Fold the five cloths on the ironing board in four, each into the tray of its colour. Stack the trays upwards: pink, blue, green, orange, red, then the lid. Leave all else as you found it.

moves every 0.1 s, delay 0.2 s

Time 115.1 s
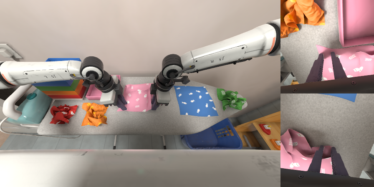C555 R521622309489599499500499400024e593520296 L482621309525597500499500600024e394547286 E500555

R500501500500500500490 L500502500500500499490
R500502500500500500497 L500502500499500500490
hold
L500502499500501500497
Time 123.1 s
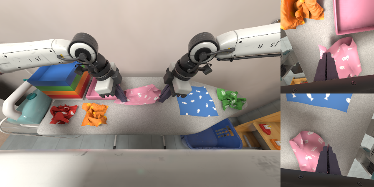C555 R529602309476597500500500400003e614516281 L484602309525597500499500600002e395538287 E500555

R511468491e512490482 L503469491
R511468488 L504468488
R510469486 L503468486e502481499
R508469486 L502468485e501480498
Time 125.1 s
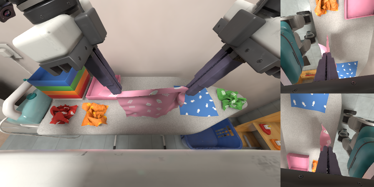C555 R537559288474597500501500400003e624505261 L487559289526597500499500600002e398516285 E500555

hold
hold
hold
R501502502 L499502501
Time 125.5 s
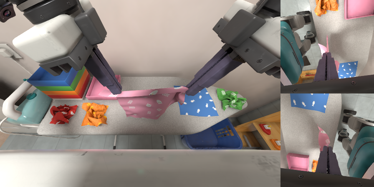C555 R537559288474597500501500400003e624505261 L487559289526597500499500600002e398516285 E500555

R501508506 L500509505
R502515510 L500516509
R502519513e499504505 L501520512
R502521514e498504506 L501521513
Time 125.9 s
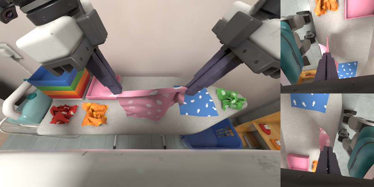C555 R537561290474597500500500400003e624506262 L488561290526597500499500600002e398518286 E500555

R501521516e498505508 L500522514
R501521518 L499522516
R501522520 L498522519
R500522520 L498523521
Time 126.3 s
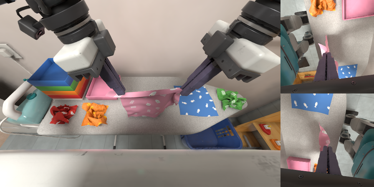C555 R538570296474597500501500400003e623508265 L488570296526597500499500600002e398523287 E500555

R500522521 L499523522
R501523522 L499523522
R501523523 L499524523
R501524524 L498524523e503509503
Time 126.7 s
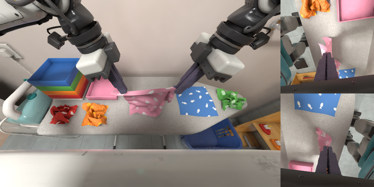C555 R538579304474597500500500400003e621512270 L488579304526597499499501600002e399528289 E500555

R501524524e492505512 L498524524
R501524523 L499524524
R500524523 L499525523
R501525523 L498525523
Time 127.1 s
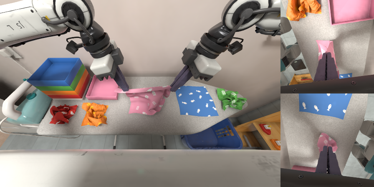C555 R538589314474597500500500400003e618514276 L488588314526597499499501600002e400532291 E500555

R501524524 L498525523
R501524523 L499525523
R501524523 L498524523
R501523523 L498523523
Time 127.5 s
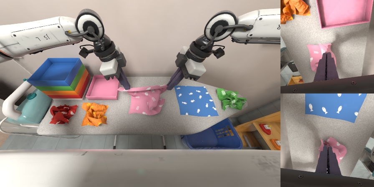C555 R538598324474597500500500400003e614519282 L488598323526597499499501600002e403538293 E500555

R501521523 L498522523
R500520523 L498521523
R500518523 L498519523
R501517523 L498517523
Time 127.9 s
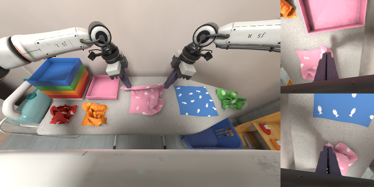C555 R538607333474597500500500400003e610524287 L488607333526597499499501600002e407542295 E500555

R501516523 L498516523
R501515522e486508511 L498516522
R501513521 L498515521
R501511519 L498513518
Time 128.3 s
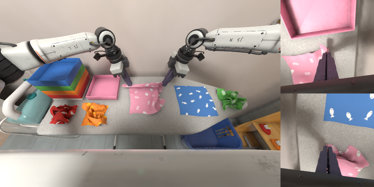C555 R537615344474597499500500400003e604528292 L488614344526597499499501600002e412545297 E500555

R501508511 L498508511
R501504504
hold
L497502501
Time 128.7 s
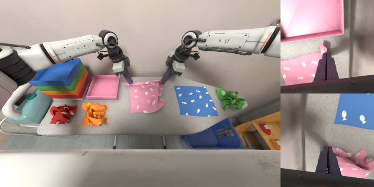C555 R538617349474597500500500400003e601530294 L488617348526597500499500600002e415547298 E500555

R500502501
L498502501500500501528
L498502501
hold
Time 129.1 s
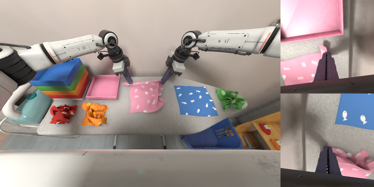C555 R538617349474597500500500400003e601530294 L488617349526597500499500600002e415547298 E500555

hold
hold
hold
hold
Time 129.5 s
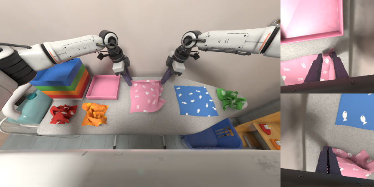C555 R538618349474597500500500400003e601530294 L487618349525597500499500600030e415547298 E500555

hold
L499486500
L498473500500501500500
L498473500500503500500
L499481498500506501500
L501487495501510503500
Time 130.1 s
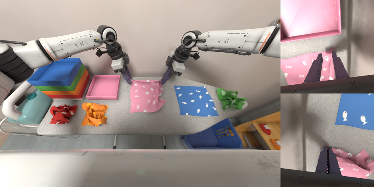C555 R538617349474597500500500400003e601530294 L487609349525597500501500600030e414543298 E500555

L503490491502513504500
L504492487502515504500
L506493483501516505500
L508493480501516505500
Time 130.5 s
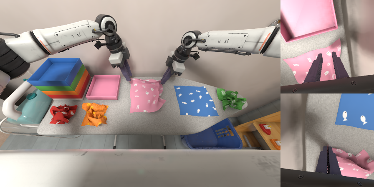C555 R538618349474597500500500400003e601530294 L487605346521598498517498599030e416540299 E500555

L511494477501516504500
L511496476502516504500
L513496476502517505500
L514497477501517505500e515489504
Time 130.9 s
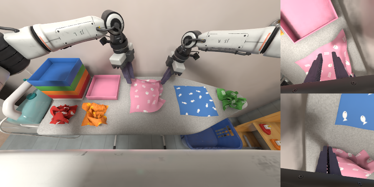C555 R538618349474597500500500400003e601530294 L492602335513599497543498590030e419537300 E500555

L515498479501517505500e516492504
L516499482503516504500e517494504
L517501484504516504500e518497504
L519502487505516504500e521497504
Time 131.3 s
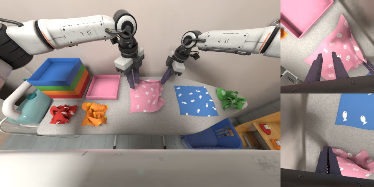C555 R538618349474597500500500400003e601530294 L499601326504600498565499576030e425534302 E500555

L522503488505516504500e522495503
L524504489506515503500e526497503
L526504490506515503500e526497502
L527505490505514503500
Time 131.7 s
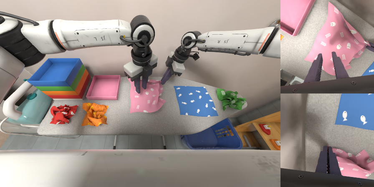C555 R538618349475597500500500400003e601530294 L508602321498600506581498558030e435532303 E500555

L528506491505513503500
L528506492505513503500
L528506493505513503500
L527507494504512502500
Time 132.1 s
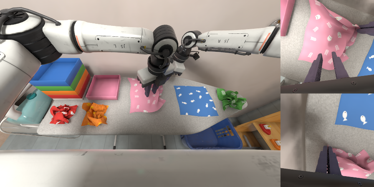C555 R538618349475597500500500400003e601530294 L520604317495599514592499540030e448531303 E500555

L524507494504510502500
L515504497502506501500
hold
L500500500
